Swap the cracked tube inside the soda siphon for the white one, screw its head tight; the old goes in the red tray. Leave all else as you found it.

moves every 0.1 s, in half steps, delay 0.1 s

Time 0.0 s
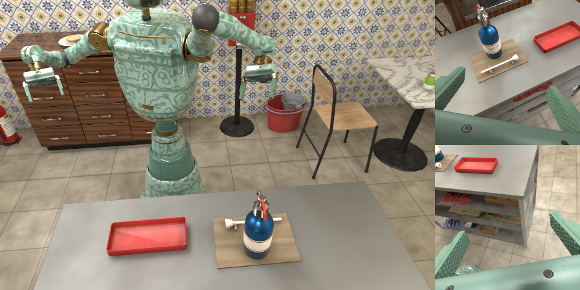C540 R324675540539555426412498452110e303678644 L533657505478555420415530544110e490589521

hold
B501501501
B504505504
B508510509
B513516513
B517520517
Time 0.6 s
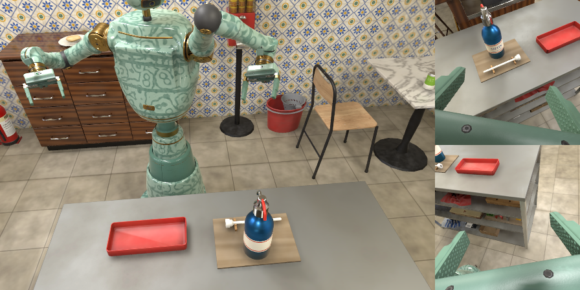C540 R327675534540555427413498450110e305678638 L538657503480555419414530542110e494589519

B521525521
B524529525
B527533528
B529536530
B531539533
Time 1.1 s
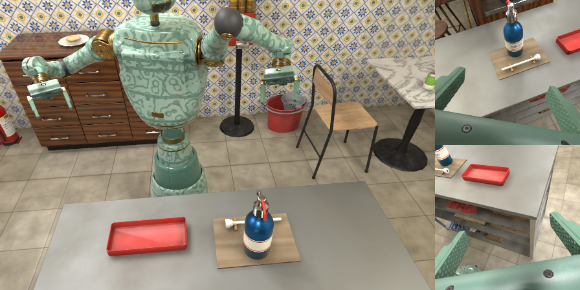C540 R343675511546555430418498443110e311678616 L555657498486555418411530535110e508589511

B532540534
B533542535
B534542536
B534542536
B533541535
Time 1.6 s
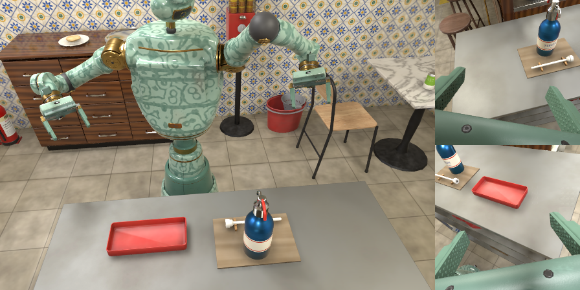C540 R372675479554555437425498434110e327678580 L584657492497555417408530524110e535589499

B532540533
B530538532
B528535529
B526532527
B523528523
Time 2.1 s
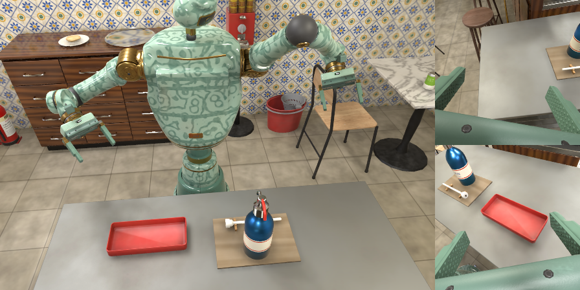C540 R405675450562555444434498425110e349678541 L613657490507556417405530512110e567589491

B519523520
B515518516
B511513512
B507508507
hold
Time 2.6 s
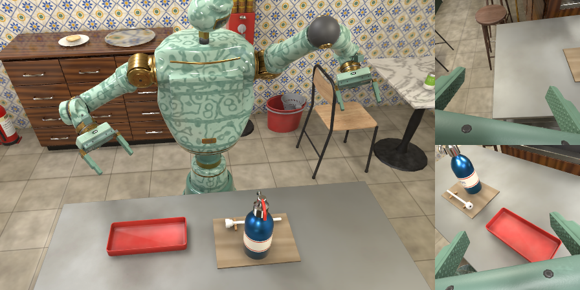C540 R419675439565555447438498421110e359677528 L626658490511556418405530507110e579589488

hold
hold
hold
hold
hold
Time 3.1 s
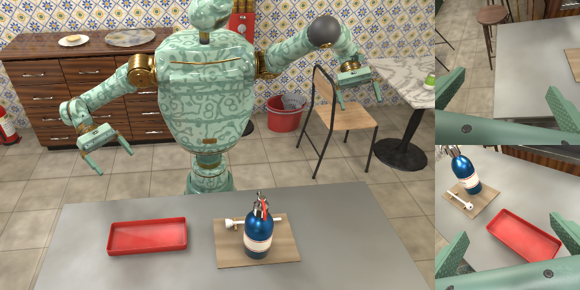C540 R419675440565555447438498421110e359678528 L625657490512555418405530507110e579589488

hold
L499498502501500498462
L505496498501498494500
R503500499 L514494496503498486500
R508502498501502498500 L525490493507496472500
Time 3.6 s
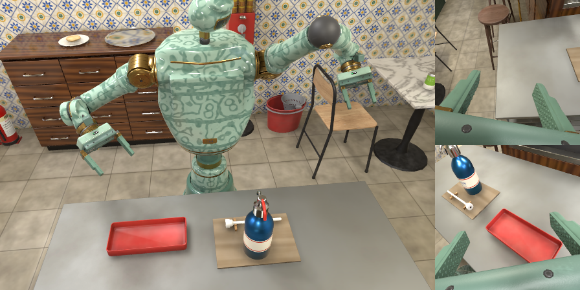C540 R419675439565555447438498421110e359678527 L627657490515556418406535507072e578590487

R512504495 L537482491509492455500
R516506493500502496500 L549470486515490437500
R517506491500502496500 L556458486520488427500
R522508489501504494500 L554446485525488418500e432568432
R527510488501506494500 L549438486527488414500e432586432
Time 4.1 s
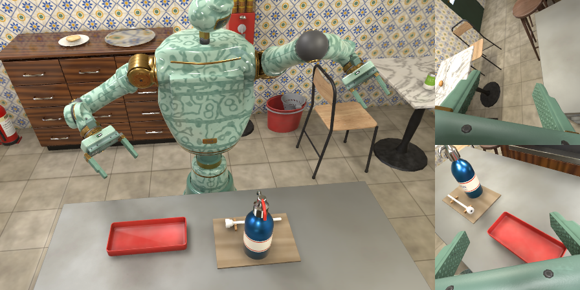C540 R424677437565553446436500423110e360679525 L639648486551548429439578508072e565600475

R533512486501506494500 L542430487532488415500e431596439
R536514486499504493500 L532422488536488415500e435608448
R538514485500504491500 L517416486540488417500
R541518484502506492500 L504414484542488418500
R542518482502506492500 L492408477543488419500
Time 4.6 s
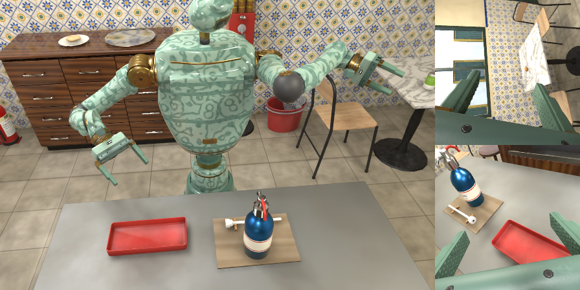C540 R432680433566550444433505426110e362682522 L645631483581519444499595531072e551622464

R544518483500504491500 L482408474545488420500
R543520485500504491500 L470408467549488420500
R545520486501504494500 L457410462551488421500
R545520486501504494500 L446412454551486421500
R545522486501502494500 L438418447551486421500
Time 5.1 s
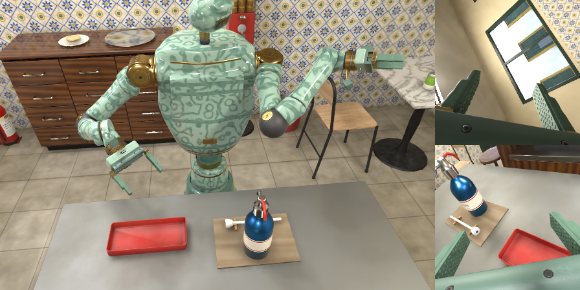C540 R445686428567546442431511429110e370691514 L637606474585476453553548570072e543661465

R546524487501502494500 L429426439553486422500
R546522487501500494500 L422432435552486424500
R545522489 L415442427552486424500e549580548
R544522490502500497500 L409452421552488424500
R546524491500500496500 L406464418551488425500
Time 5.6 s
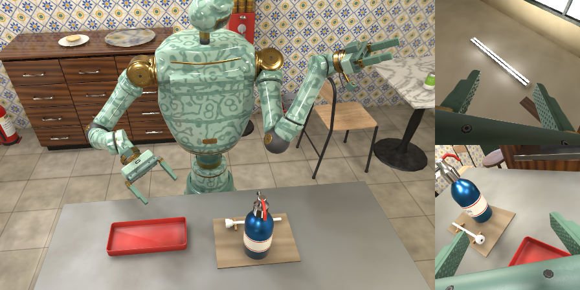C540 R455691425569544442431515429110e377696510 L619591459566449445553481582072e550681473

R546524491 L406474415550488427500
R547524490499498497500 L404486414550488427500
R546524491499496497500 L403498411549490429500
R546526491 L405512412548492431500e581498532
R546524491498496499500 L407522413548494431500e579486526
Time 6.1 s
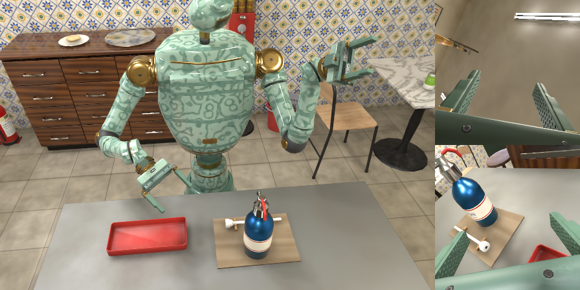C540 R469698422571542443433516428110e388703506 L591587435534444424509422561072e573689484

R548524492498494499500 L408532414548496431500e577474522
R547526494498494499500 L412542416546498430500e574464516
R547524494497494501500 L415554418546500430500e568458513
R547524494497494501500 L419564423548502431500e562450505
R547524494495494502500 L421572428548504431500e551442499
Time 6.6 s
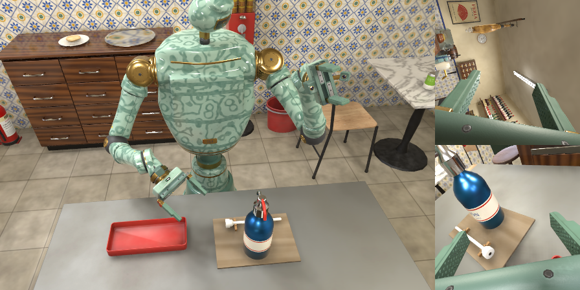C540 R480704420574540446437515424110e396706503 L569597415508464407460414530072e586683487

R546526496495494502500 L425580433551506430500e541442493
R548524497495492502500 L430588440551510430500e529442489
R549526495495492502500 L434596449553512431500
R549526495495492502500 L440606460554516432500
R546524496494490503500 L445610467556520433500
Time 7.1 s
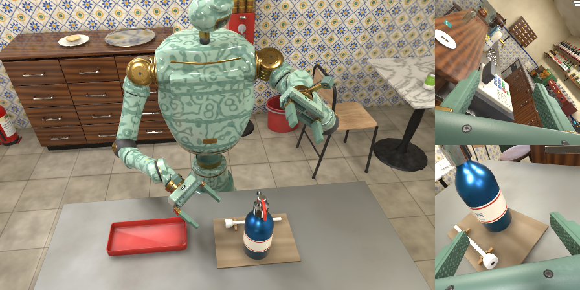C540 R494712418577539449442510419110e406708499 L548622399489513401413452504072e595667483

R543522497494490503500 L452612480559524437500
R540522497494492503500 L454612492560528437500e479456468
R535518499495494502500 L458610509565532442500e471460466
R531516499495494502500 L460606521567536446500
R528514500495494502500 L465598533568538453500
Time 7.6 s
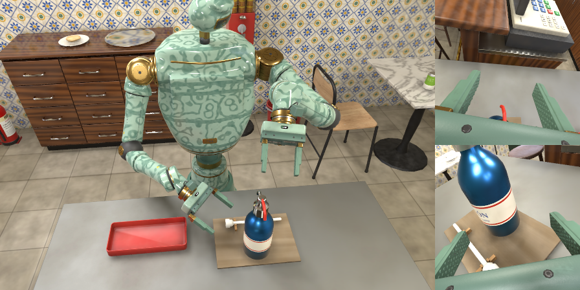C540 R504717417580538453448504415110e412708496 L536652398487567427402500518072e589656475

R523512499495494502500 L470584541565536461500
R519510499496496503500 L476566544559530469500
R513508501497496501500 L480548539548526476500
R509504500e512504500 L486530529534518485500
R506502501 L491518520523512492500
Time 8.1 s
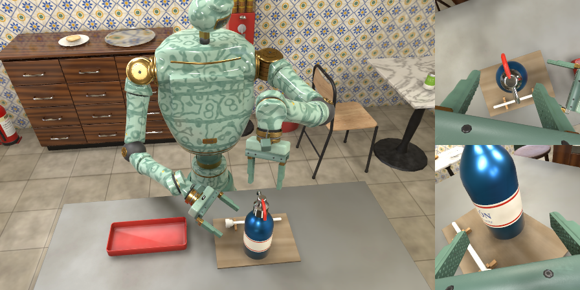C540 R509720416581537455451501413110e415708494 L530667407495594466412512545072e582648470

R504500500499500502500 L496508511
hold
hold
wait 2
R511500501 L500502500505500498500
R525504500 L500506500513502498500
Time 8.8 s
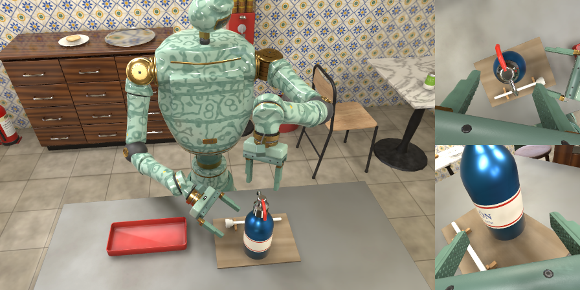C540 R510720416581538455451500413110e417709494 L529669409496596473413510549072e579646468

R548512492 L500514496523506497500
R566518484 L501522494531508494500
R574526475 L500534496531508494500
R572530469 L501546498525506496500
R563528469 L503564499515504497500
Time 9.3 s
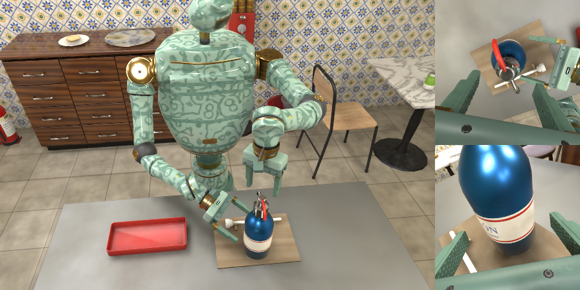C540 R522724413581538455452500413110e428707490 L529674408499600493417503555072e572643466

R553522475 L503574499
R535516483 L500572500
R519508490 L499562502500500500500
R507502495 L496542503
L499524502
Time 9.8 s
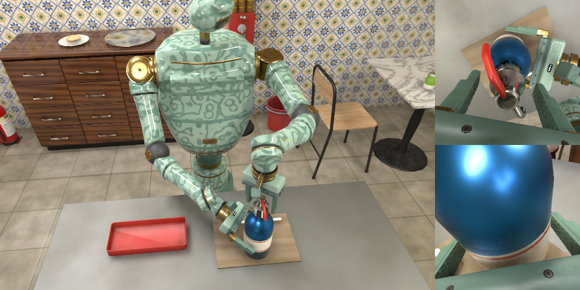C540 R534729406581538455451500413110e441702484 L529693408500600500418500557072e569654466

hold
L502502501
hold
hold
R499500502500500500460 L499498502500500500460
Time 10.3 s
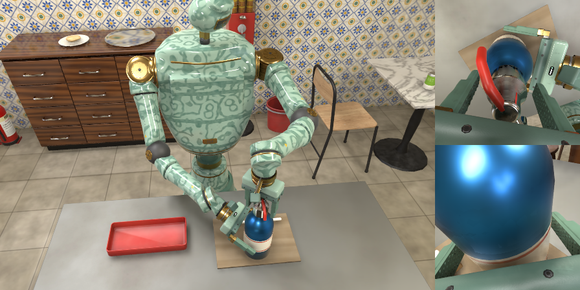C540 R534729406581538455451500413110e441702484 L529695408500600500417500557072e569655466

R499500502500500500460 L499498502500500500460
R500500500500500500460 L500498500500500500460
R502500501500500500490 L499500502500500500460
R502500501500500500490 L499500502500500500490
R502500501500500500490 L499500502500500500490
L499500502500488500490
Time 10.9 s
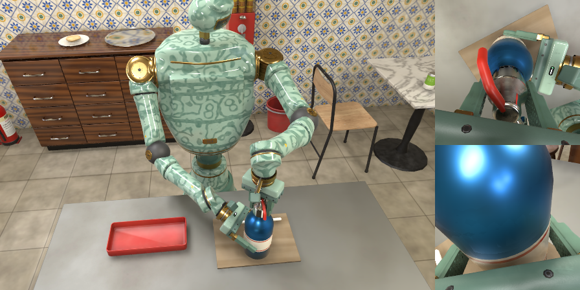C540 R534729406581538455451500413091e441702484 L529695408500600500417500556045e569655466

L501500503500468500500
L501498503500438500500
L501498503498410499500
L502498501498392499500
L502496501497384501500
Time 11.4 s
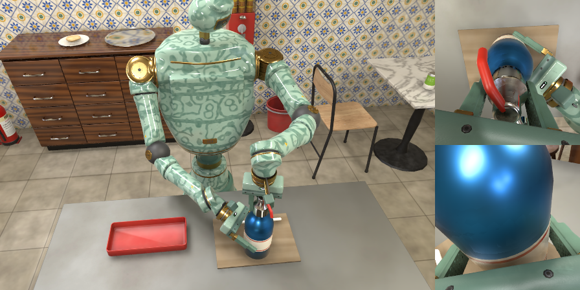C540 R534729407581538455452499412091e441702484 L529694408500600500400500499045e571652466

L502496501497384501500
R500500500 L502496501498384499500
L500496500498384499500
L500496500497384498500
L502496501497384498500
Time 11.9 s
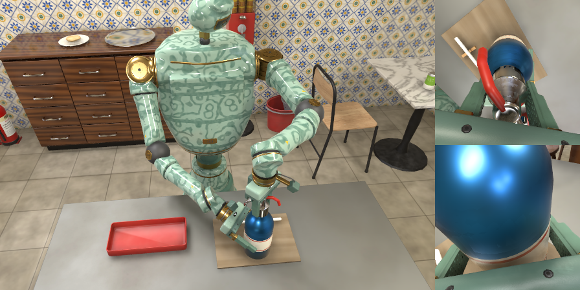C540 R534729406581538455452499412091e441702484 L529694408499600501442501419045e572647466

L502496501497384498500
L502496501497384498500
L503496499497384498500
L503498499497384498500
L503498499497384498500
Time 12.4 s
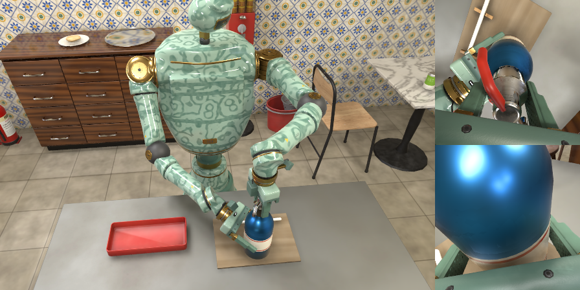C540 R534729406581538455452499412091e441702484 L529694408499600501550502413045e573640466

L503496499497384498500
L503496499497384498500
L503496499497384496500
L503496499497384496500
L504496500497384496500
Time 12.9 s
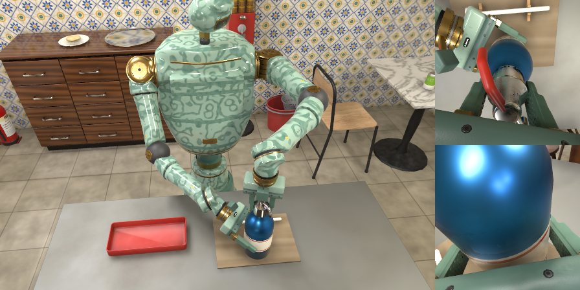C540 R534729406581538455452500412091e441702484 L529694408498600501600502499045e573634466

L503496502497384496500
L503496502498386495500e490464501
L503496502500386496500
L504496500500384496500
L503496502500384496500
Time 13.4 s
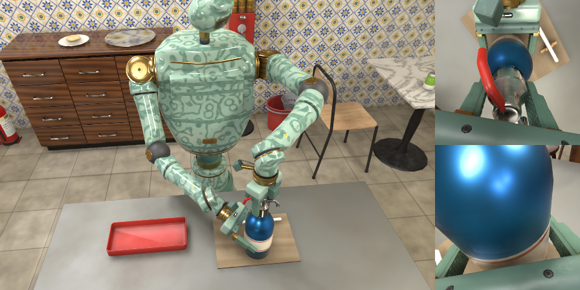C540 R535729406581538455452500412091e441702484 L529694408498600500561501580045e572628466

L503496502499398497500
L503496502499422497500
L503496502499450497500
L503496502500476496500
hold
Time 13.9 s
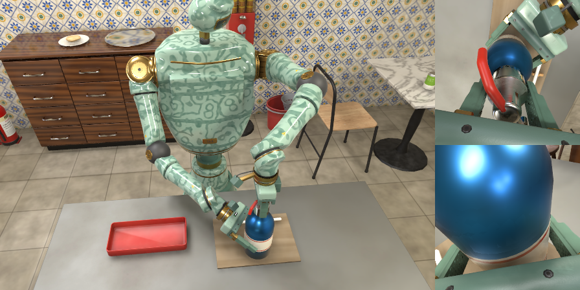C540 R535729406581538455452499412091e441702484 L529694408499600500494500600045e570623467

hold
L503498502501502498523
hold
hold
hold
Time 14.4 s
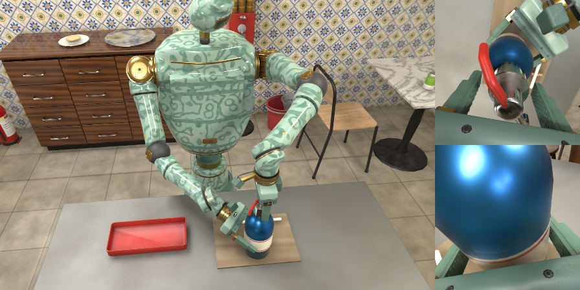C540 R535729406581538455451500413091e441702484 L530694408499600500493500600068e570623467

L497494501
L497474501
L497450501500502500500
L499432502500516500500
L499428502500536500500
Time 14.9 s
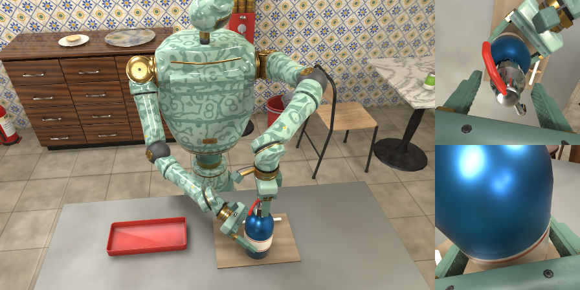C540 R535729406581538455451500413091e441702484 L529687408500600500495500600068e569621467

L500444500501568498500
L500468500501598498500
L497488501503614499500e505516498
L499496502503616499500
L499498502501616498500
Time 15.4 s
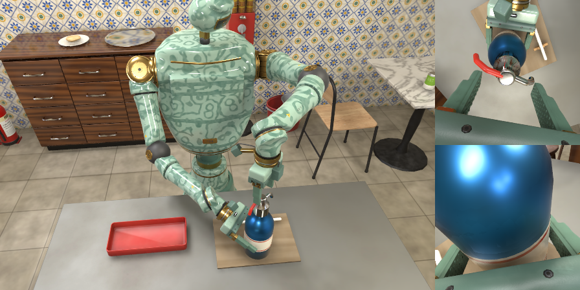C540 R535729406581538455451500413091e441702484 L529677408500600500573500569068e571620468

L500500500500616500500
L497500501503618499500
L497500501503618499500
L497500501503616499500
L500500500501616498500
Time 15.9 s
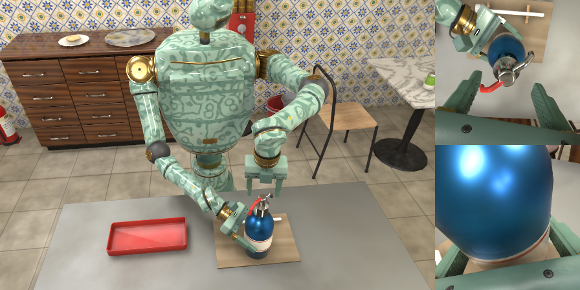C540 R535729406581538455451500413091e441702484 L529677408500600500596500471068e572628466

L499500502501618498500
L499500502503618499500
L499498502503616499500
L497498501500616500500
L497500501500616500500
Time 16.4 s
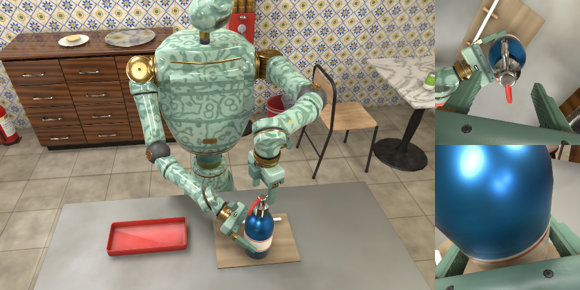C540 R535729406581538455451500413091e441702484 L530677408500600501533500406068e571634466

L499500502503616499500
L500498500501616498500
L500498500501618498500
L499500502503618499500
L497500501503616499500
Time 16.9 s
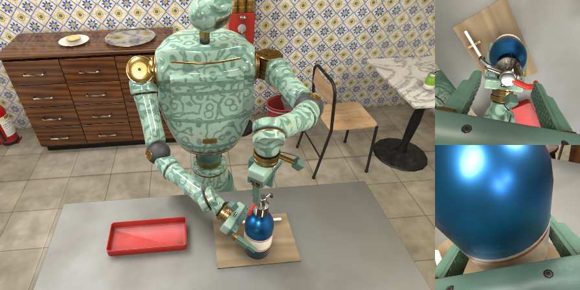C540 R534729406581538455451500413091e441702484 L530677408500600501426500432068e569642465

L497500501500616500500
L500500500500616500500e498510499
L500500500501618498500e503498502
L500500500503618499500e502494501
L499506502503616499500e499510502
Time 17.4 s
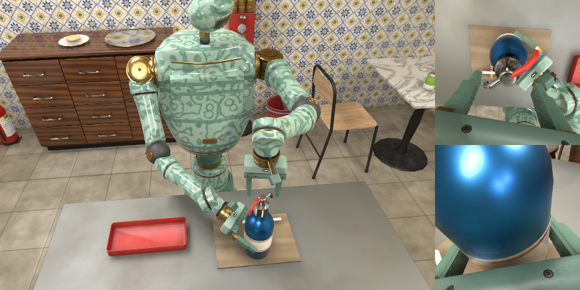C540 R534729406581538455451500413091e441702484 L530677408501600500402501520068e568644464

L499518502502610501500e500516500
L499546502500586500500e503538504
L500566500500556500500
L500572500500528500500
L499560502
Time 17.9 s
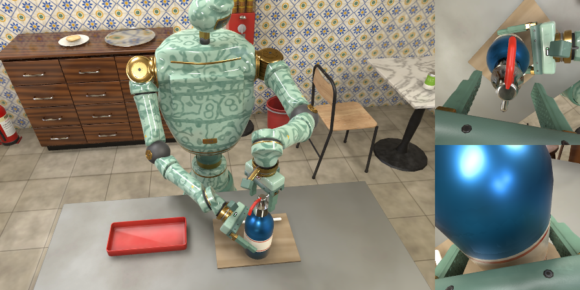C540 R534729406581538455451500413091e441702484 L530689408500600500443500582068e568654466

L499536502
hold
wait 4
L499498502
hold
hold
